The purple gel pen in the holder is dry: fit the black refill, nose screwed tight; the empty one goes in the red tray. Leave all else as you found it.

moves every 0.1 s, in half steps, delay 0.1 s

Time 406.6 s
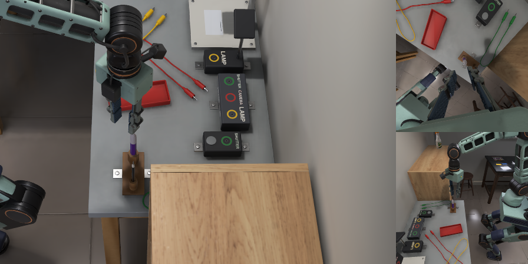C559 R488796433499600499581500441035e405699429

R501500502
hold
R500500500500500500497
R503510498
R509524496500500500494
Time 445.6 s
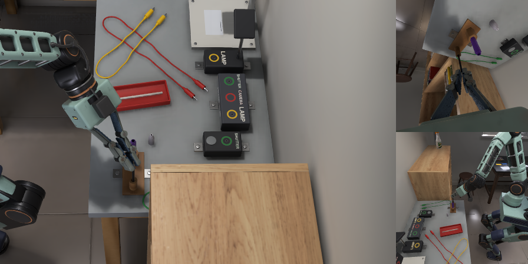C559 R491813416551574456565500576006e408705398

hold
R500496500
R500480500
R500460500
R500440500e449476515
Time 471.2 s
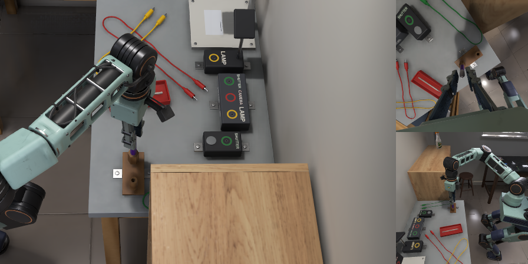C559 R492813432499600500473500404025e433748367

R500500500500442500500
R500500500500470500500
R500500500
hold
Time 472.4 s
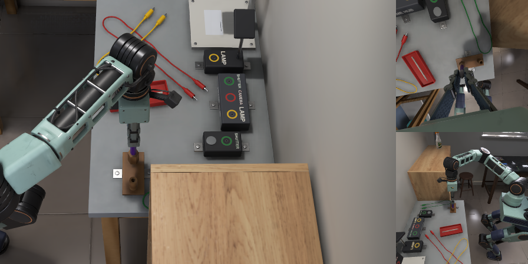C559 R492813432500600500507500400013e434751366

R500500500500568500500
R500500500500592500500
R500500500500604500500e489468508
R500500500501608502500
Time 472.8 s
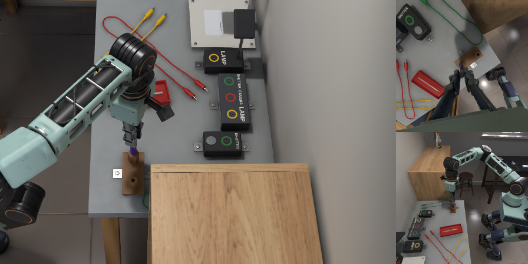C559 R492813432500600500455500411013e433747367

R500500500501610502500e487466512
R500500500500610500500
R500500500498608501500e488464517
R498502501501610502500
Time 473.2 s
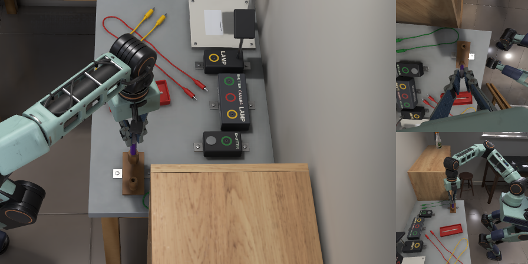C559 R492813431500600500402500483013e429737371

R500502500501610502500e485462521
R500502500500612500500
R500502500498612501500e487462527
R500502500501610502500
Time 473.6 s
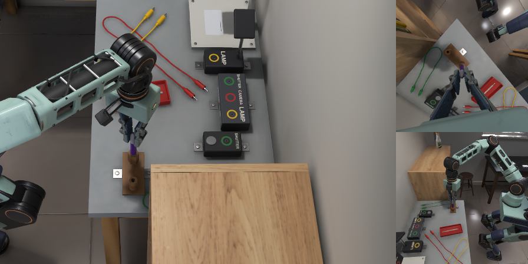C559 R492813431500600500421501561013e426728376

R500502500501610502500e486464528
R500502500500610500500
R500502500500610500500e488466534
R500502500500610500500
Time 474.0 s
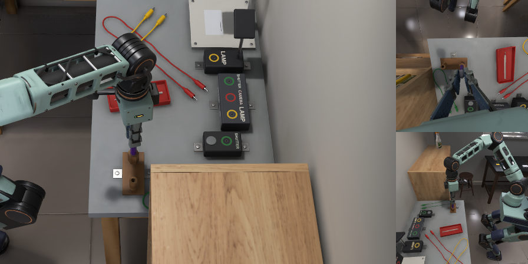C559 R492813431500600500482500598013e423722381

R500502500501610502500e489470536
R500502500501610502500
R500502500500612500500e489474538
R500502500498610501500
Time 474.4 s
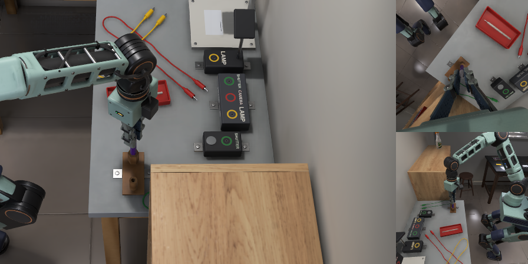C559 R492813432500600500569500572013e420714391

R500502500498608501500
R500502500500608500500e491480534
R500502500500602500500
R499502498500582500500
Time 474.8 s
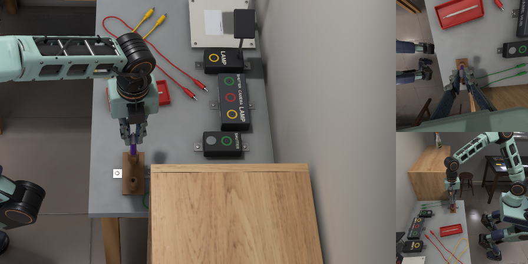C559 R492813432500600500600500501013e418709399

R500502500498556501511
R500502500498530501500
hold
hold
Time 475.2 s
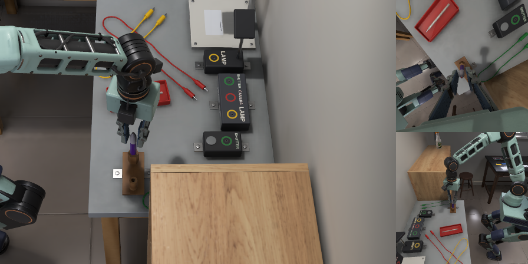C559 R492813431500600500596500474024e418708402

R500500500
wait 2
R500500500500466500500e502506483
R500500500500428500500
R500500500502406499500
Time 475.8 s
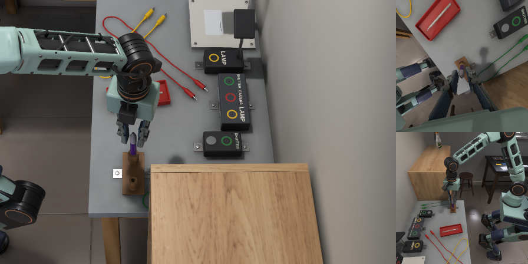C559 R492813432500600500600500491024e418709400

R501500502502394499500e507518462
R500500500500390500500
R500500500500390500500e512526459
R500500500500390500500
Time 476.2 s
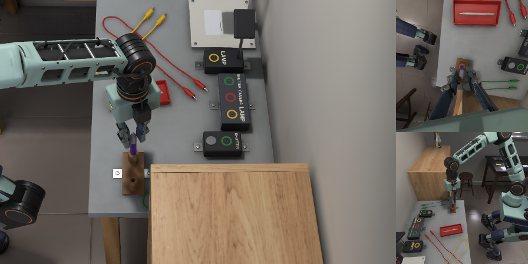C559 R492813431500600500583500556024e419712394

R500500497500390500500e512530459
R500500500502392499500
R500500500502392499500e513534460
R500500500500390500500
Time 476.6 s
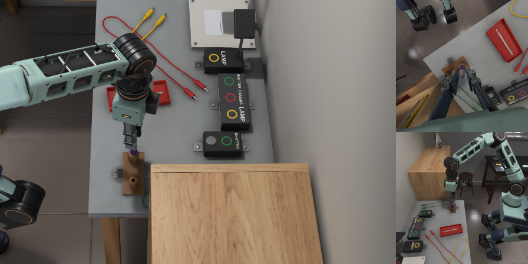C559 R492813431500600500504500600024e423720383

R500500500500390500500e518538467
R500500500500390500500
R500502500500390500500e517542470
R501502502500388500500
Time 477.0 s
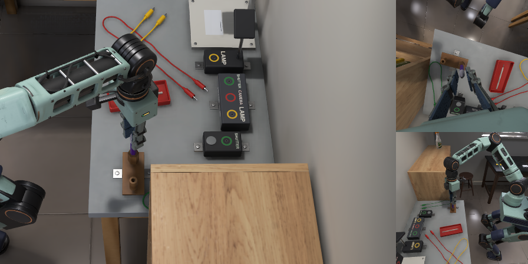C559 R492813431500600500436500577024e425726377

R500500500500390500500e515542474
R498498501502392499500
R500500500502390499500e515540479
R501502502499388498500
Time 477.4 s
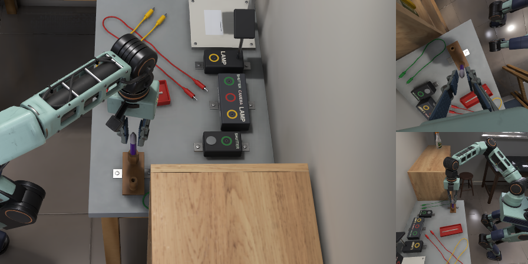C559 R492813431500600501400500494024e429738370

R501502502499390498500e516540485
R498500501500392500500
R499500498500390500500e516540488
R500500500500392500500
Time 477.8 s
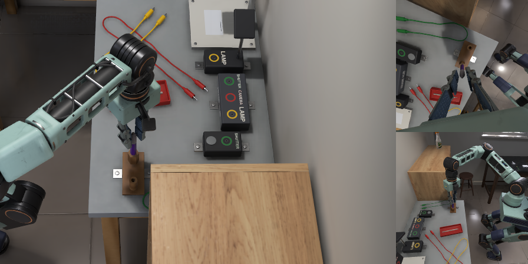C559 R492813432500600500437500422024e432746367

R501500502500398500500
R500500500499418498500e508526494
R500500500500442500500
R500500500500470500500
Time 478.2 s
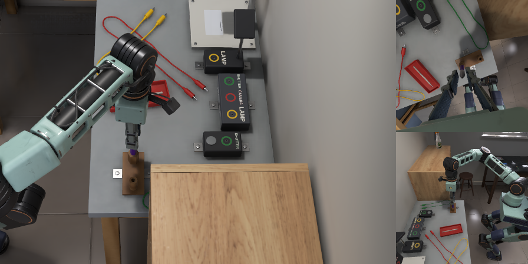C559 R492813432500600500495500400024e434751366

R500500500
hold
R500500500500500500476
hold
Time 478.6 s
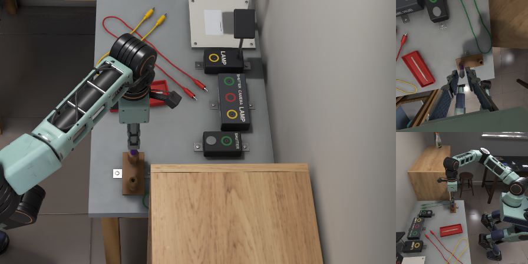C559 R492813431500600500509500400024e435752366

hold
hold
hold
hold
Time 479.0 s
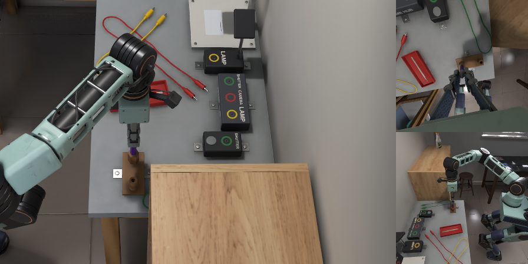C559 R492813432500600500509500400013e435752366

R500500500500506500500
R500500500500534500500
R500500500500568500500e494484502
R500500500500592500500
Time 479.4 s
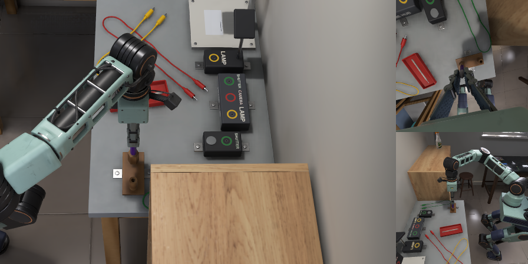C559 R492813432500600500491500400013e434750367

R500500500500606500500
R500500500500610500500e487466510
R500500500501608502500
R500500500501610502500e487464512
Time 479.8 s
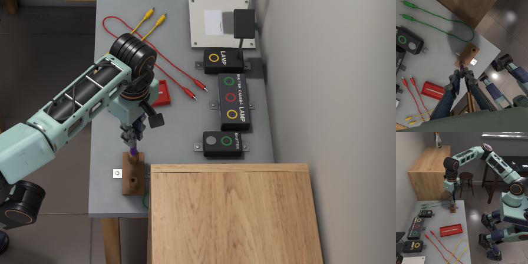C559 R492813432500600500430500429013e432744368

R500500500500610500500
R500500500500610500500e486462518
R500502500500610500500
R500502500501610502500e487464522
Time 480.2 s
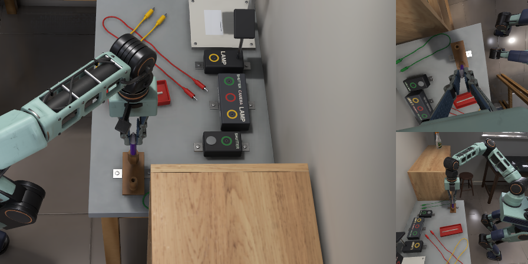C559 R492813431500600500401500514013e428733373

R500502500501608502500
R500502500498610501500e486462528
R500502500498610501500
R500502500500610500500e485464531
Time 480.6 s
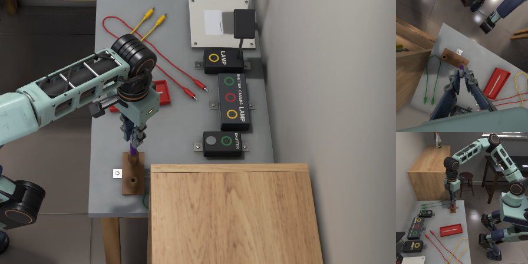C559 R492813432500600500443500582013e424725379

R500502500500612500500
R500502500501610502500e487468537
R500502500501610502500
R500502500500610500500e489472536
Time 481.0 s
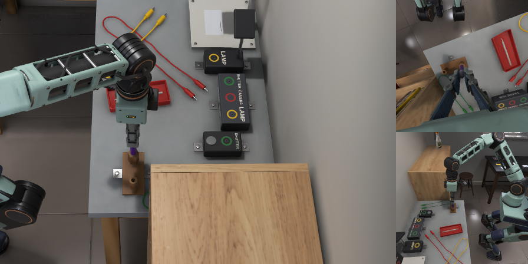C559 R492813431500600500513500599013e422719385

R500502500498610501500
R500502500500610500500
R500502500500610500500e491478534
R500504500498608501500
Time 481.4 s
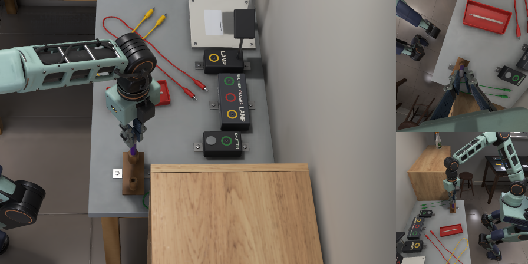C559 R492813432500600500582500557013e419713394

R500504500498604501500
R499504498500584500500
R499504498500558500500e498494514
R500504500498532501500
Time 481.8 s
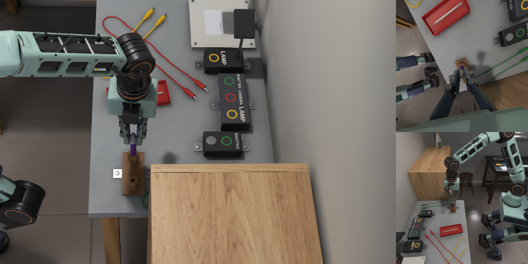C559 R492813432501600500598499483014e417708401

R500504500
hold
hold
hold
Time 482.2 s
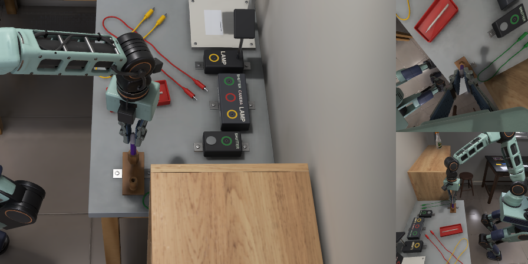C559 R492813432500600500596500473013e418708402

hold
hold
R500504500500520500500
R500504500500538500500
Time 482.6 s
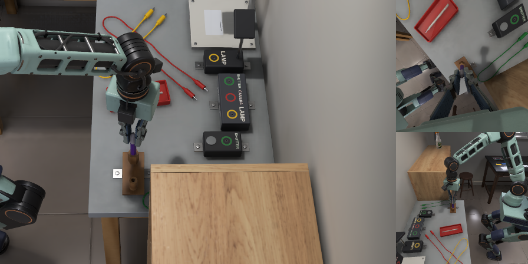C559 R492813432500600500596500472013e418708402

R500504500500528500500
hold
hold
hold
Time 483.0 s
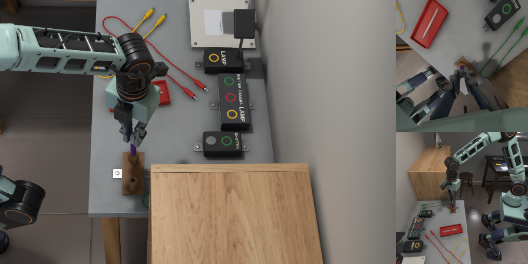C559 R492813432500600500590500456013e417708403

R500504500500500500517
hold
hold
hold
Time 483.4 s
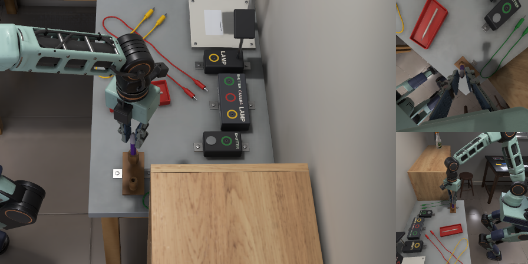C559 R492814432500600500590500456025e417708403

R500496500500500500505
R500482500
R500464500500500500507
R497448500
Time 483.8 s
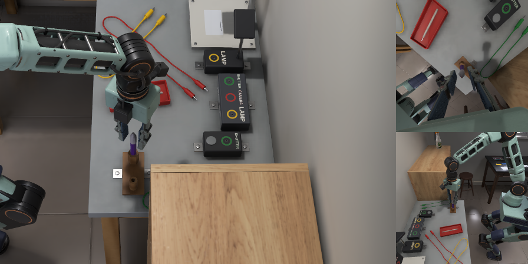C559 R492812432500600500590500456035e417707404

R494438499500498500508e475488503
R482438499
R466444498500500500509
R450450497
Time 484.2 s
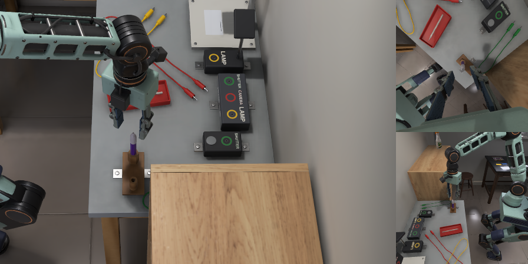C559 R490800431501600500590499456049e410704405

R442458496500500503506
R450468497
R469478498
R484490499
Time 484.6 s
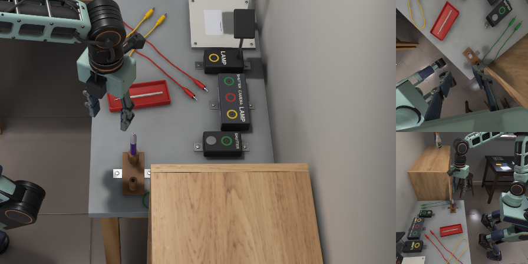C559 R479790431500600500590500456060e396698412

hold
hold
R500500500
R500500500500494500496
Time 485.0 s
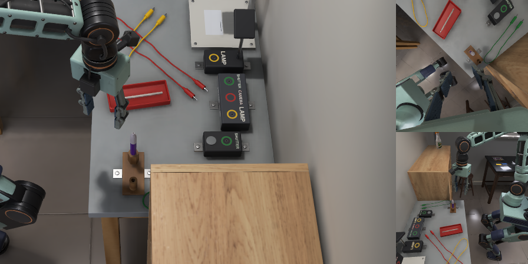C559 R477789431500600500590500456060e394697413

R507506500500464500500
R516512501500430500496e521508472
R516512501500408500500e524510465
R513510500502400499500e518510467
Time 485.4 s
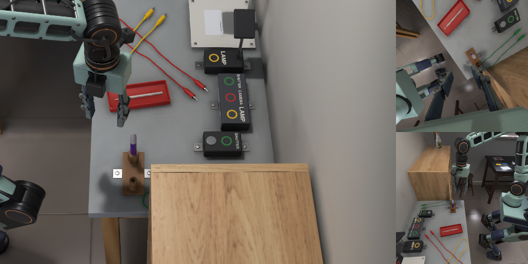C559 R479790431500600500598500482054e397698411

R508508501502396499500e516512468
R510508500500394500496e518516464
R510508500500394500500e520518460
R510508500500396500500e522520456
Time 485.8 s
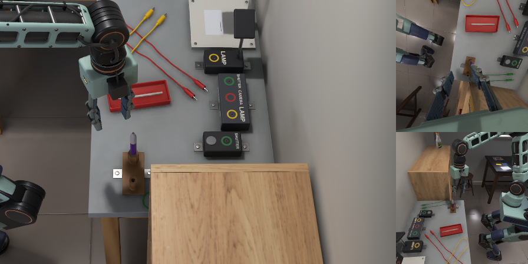C559 R481792431500600500583500556050e401700403

R510508500502396499500e523522453
R508508501502394499495e524528452
R508508501500396500500e527532453
R511508502500394500500e531536452
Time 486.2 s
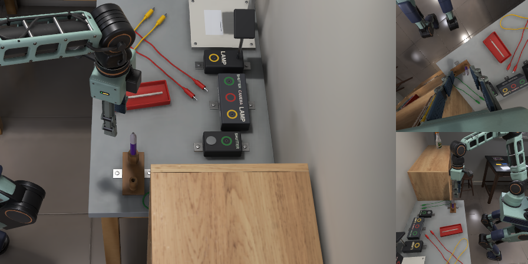C559 R483794431500600500508500600045e408707391

R511508502500396500500e531538455
R510508500500394500496e531540455
R508508501500396500500e531542457
R508508501502398499500e531544462
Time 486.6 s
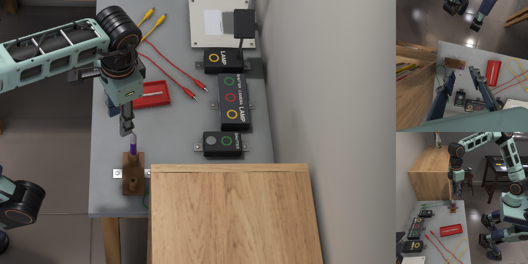C559 R485795431500600500442500581041e413714383

R508508501502396499500e529546466
R510508500499396498496e530546470
R511510502499394498500e533546473
R510510503500394500500e532546476
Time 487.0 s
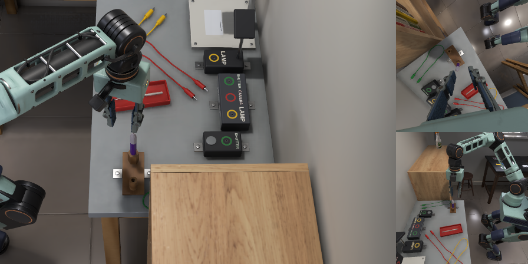C559 R488797431500600500400500506037e422727374

R508508501500396500500e530546480
R508508501500396500495e527546483
R510512500500398500500e526546485
R510516500500408500496e526544488
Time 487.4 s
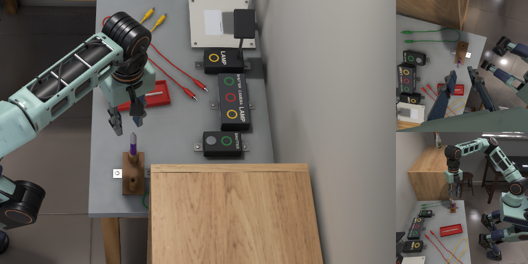C559 R489799431500600500419500441032e426734371

R511524502500438500500
R511534502500470500500
R507538502
R503540500499498498496
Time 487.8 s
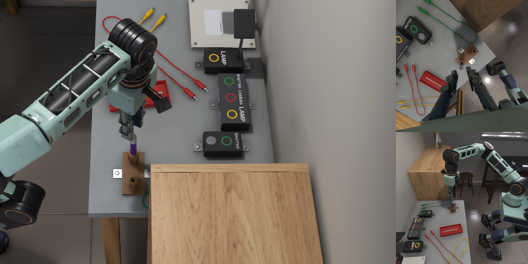C559 R492804432499600500455500410028e431742369

R500538500
R499532498502500499476
R499518498
R500506500
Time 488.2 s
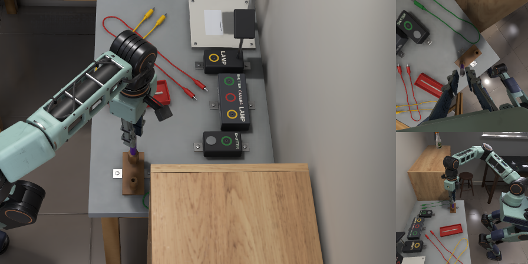C559 R492812432500600500456500410018e432744368

hold
hold
hold
hold
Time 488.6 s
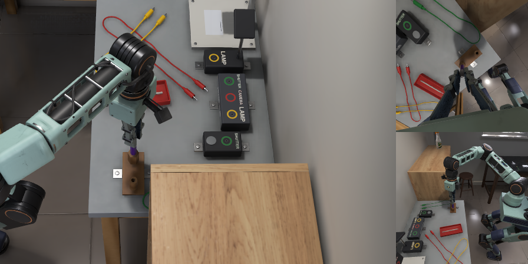C559 R492813431500600500456500410013e432745368

hold
R500502500500534500500e500496503
R500502500500570500500
R500502500501592502500e491472512
R498504501501604502500
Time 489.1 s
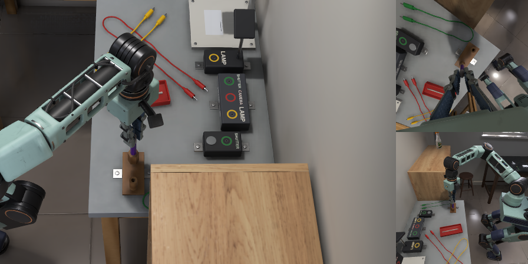C559 R492813431500600500430500429014e431743368

R498504501498608501500e489464518
R500504503498608501500
R501504502500610503500
R500504500500612500500e484462522
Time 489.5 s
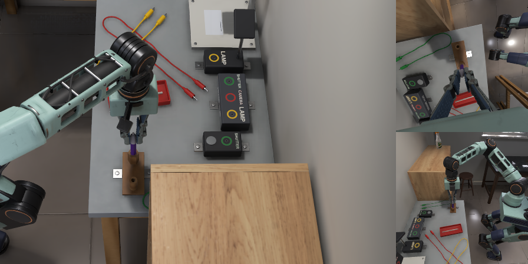C559 R492813432500600500400500500014e429735372

R500506500500610500500
R499506498501608502500e486464525
R499506498501608502500
R499506498498610501500e487464532
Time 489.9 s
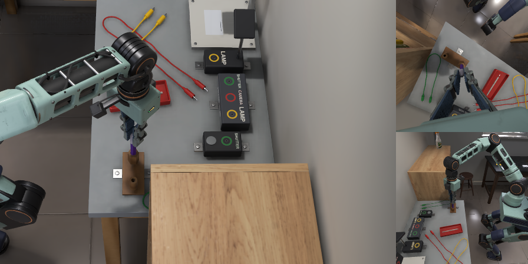C559 R492813432501600501431500572013e425727377

R497506500497610502500
R497506500500610503500e487466537
R497506500501608502500
R498506501501608502500e489472536
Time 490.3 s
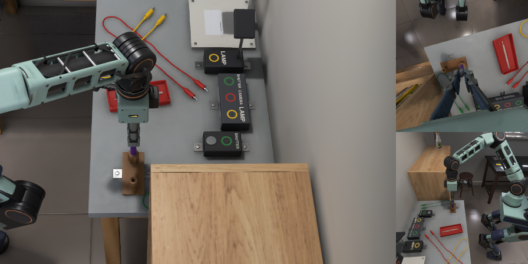C559 R492813431500600500504500600014e422719385

R498506501498610501500
R500506500501610502500e492478536
R500506500501608502500
R500506500500610500500e493482535
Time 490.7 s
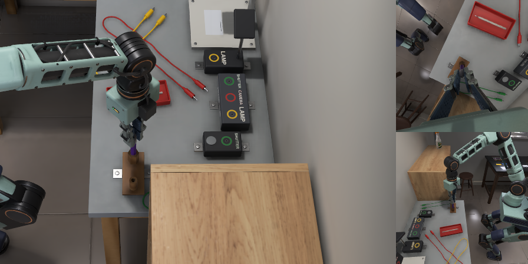C559 R492813432500600500575500567013e419713393

R500506500498610501500
R498508501500608500500
R498508501500608500500e494486532
R500508500500602500500e496490525
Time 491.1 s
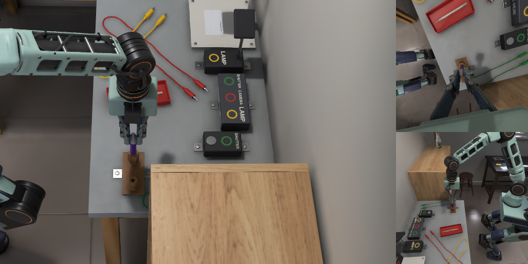C559 R492812431500600500600500492014e418709401

R500508500500580500500
R501508502500558500500
R501508502500532500500
hold
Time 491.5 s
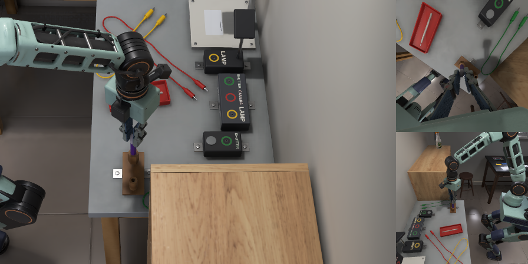C559 R492812431500600500582500443013e416707406

hold
R500508500500502500517
hold
hold
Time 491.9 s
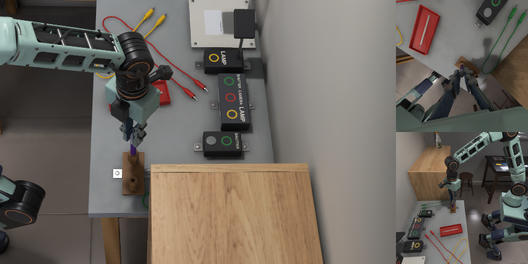C559 R492812431501600500581499441015e416706406

R501506502
hold
hold
R500496500500500500504
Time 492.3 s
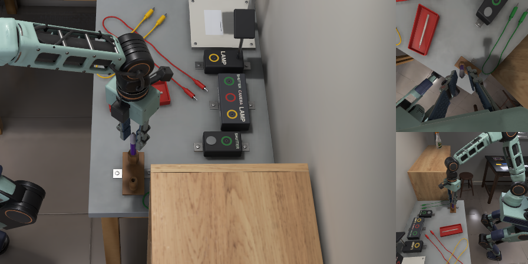C559 R492813432500600500581500441031e417707406

R500482500
R500464500500500500507
R500446500
R494438499501500502509
